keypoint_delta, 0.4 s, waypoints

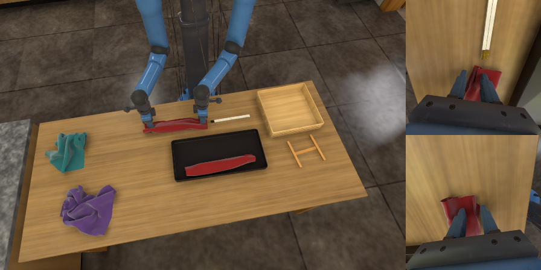R -308 1098 617, 1 100 -3, -19 3 98, 34. L -23 1099 642, 0 100 -3, 7 -3 -100, 33. Base. Camera 1121, -2 90 44, 100 2 0

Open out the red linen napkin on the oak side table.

R500510500 L500509499500501500499500500 B500500500
